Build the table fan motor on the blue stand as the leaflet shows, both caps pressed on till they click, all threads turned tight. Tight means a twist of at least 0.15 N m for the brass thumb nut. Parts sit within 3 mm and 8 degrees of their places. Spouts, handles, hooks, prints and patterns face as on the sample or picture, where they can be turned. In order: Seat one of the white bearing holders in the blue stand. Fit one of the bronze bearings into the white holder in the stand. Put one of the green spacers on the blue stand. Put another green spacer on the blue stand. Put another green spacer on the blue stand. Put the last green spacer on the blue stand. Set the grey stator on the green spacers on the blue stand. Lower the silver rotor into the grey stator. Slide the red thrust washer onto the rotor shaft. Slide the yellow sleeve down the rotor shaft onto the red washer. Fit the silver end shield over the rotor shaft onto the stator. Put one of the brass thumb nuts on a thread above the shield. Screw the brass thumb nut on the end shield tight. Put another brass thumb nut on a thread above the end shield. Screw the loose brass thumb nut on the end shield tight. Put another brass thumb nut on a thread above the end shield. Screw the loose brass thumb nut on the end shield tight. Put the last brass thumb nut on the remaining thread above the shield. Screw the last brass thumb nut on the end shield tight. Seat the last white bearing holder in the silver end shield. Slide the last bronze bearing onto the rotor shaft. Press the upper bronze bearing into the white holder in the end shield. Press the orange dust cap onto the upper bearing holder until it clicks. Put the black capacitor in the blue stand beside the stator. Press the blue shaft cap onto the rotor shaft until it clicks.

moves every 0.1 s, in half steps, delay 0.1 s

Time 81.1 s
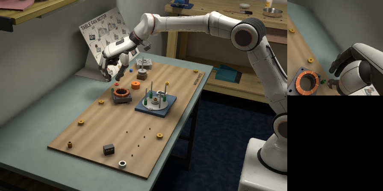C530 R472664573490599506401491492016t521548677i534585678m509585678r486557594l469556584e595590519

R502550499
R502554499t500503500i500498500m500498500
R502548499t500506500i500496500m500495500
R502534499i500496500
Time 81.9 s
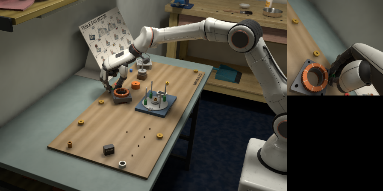C530 R472678573490599506401491492005t521554677i534580678m509579678r486557594l469556584e593592521

Rt501506498i499499499m500499498r500501498l501500499
Rt501512497i499499499m499498498r500500496l501501496
Rt501512497i499497499m499496498r500500496
Rt501508498r500500496l501501496
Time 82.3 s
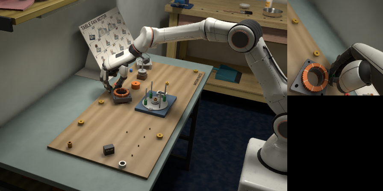C530 R472678573490599506401491492004t521555676i534580678m509579678r486557592l470556583e593592521

Rt501505498m500496498r500500496l501501497
Rr500501496l500501497
Rr500501496l500501497
Ri499497499m500497499r500501496l500501497
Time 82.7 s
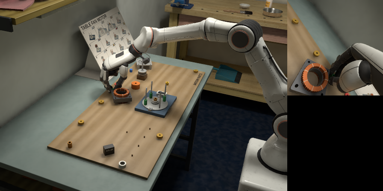C530 R472678573490599506401491492003t521555676i534580678m509578677r486557587l470558578e593592521

R503494501
R503480501m500498499r500501497l500501497
R502464499
R503460498r499502498l500500498
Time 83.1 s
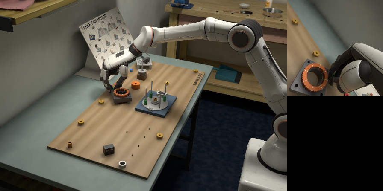C530 R472676573490599506401491492003t521555676i533580678m509579678r486558582l469559574e594591520

R507462495
R516464489500498500500
R530460480m500497499r500501499
R549454469500498500500
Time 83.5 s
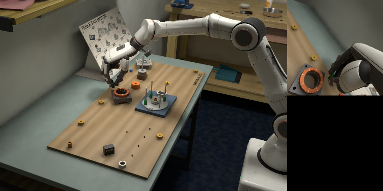C530 R473669572490599506401491491003t521555676i533580678m509579677r485560581l469559573e596589519

R565450458
R577452450499496498500t500508498i499496498r500501499
R584456442t500509497m500496498
R586462441499496498500l500500499
